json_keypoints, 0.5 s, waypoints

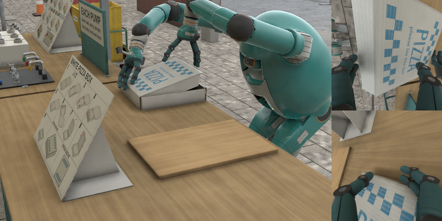R 732 20 77, 44 52 -73, 25 -85 -46, 59, tips 0 -39 145, 12 38 146, -12 37 147. L 488 -6 134, 24 -1 -97, 97 -1 24, 126, tips 0 75 145, 12 -73 147, -12 -73 147. Base. Camera 1270 1653 647, -37 -85 -37, -92 39 0
{"right": {"points": [678.4, -43.3, 163.9, 721.9, 53.2, 94.9, 741.6, -14.1, 58.5], "thumb": [0.0, -38.8, 145.5], "index": [11.5, 37.8, 146.5], "middle": [-11.5, 36.9, 146.9]}, "left": {"points": [459.6, -4.9, 250.8, 559.2, -6.6, 151.7, 417.3, -5.3, 116.8], "thumb": [0.0, 75.3, 145.3], "index": [11.5, -72.7, 146.8], "middle": [-11.5, -72.7, 147.0]}, "base": [0.0, 0.0, 0.000]}

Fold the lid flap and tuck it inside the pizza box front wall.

{"right": {"points": [678.9, -42.9, 164.0, 722.6, 53.7, 95.2, 742.1, -13.7, 58.6], "thumb": [0.0, -38.9, 145.4], "index": [11.5, 37.5, 146.5], "middle": [-11.5, 35.4, 146.9]}, "left": {"points": [477.2, -3.7, 250.8, 576.5, -6.2, 151.7, 435.6, -3.6, 116.8], "thumb": [0.0, 75.4, 145.3], "index": [11.5, -73.8, 146.3], "middle": [-11.5, -73.5, 146.7]}, "base": [-0.4, 0.0, 0.000]}
